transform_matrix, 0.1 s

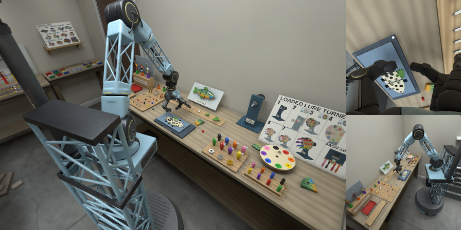R 612 -17 61, 1 -3 -100, 69 -72 3, 32, tips 0 -29 158, 30 124 157, 0 26 160, -30 124 157. Base. Camera -332 -458 773, 73 35 -59, 40 -92 -4
matrix: 0.721 0.693 0.011 0.612 0.693 -0.720 -0.025 -0.017 -0.010 0.026 -1.000 0.061; gripper: 0.032; thumb: 0.000 -0.029 0.158; index: 0.030 0.124 0.157; middle: 0.000 0.026 0.160; ring: -0.030 0.124 0.157
base: 0.000 0.000 0.000

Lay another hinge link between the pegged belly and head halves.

matrix: 0.374 0.927 0.019 0.634 0.928 -0.374 -0.010 -0.014 -0.002 0.022 -1.000 0.061; thumb: 0.000 -0.028 0.158
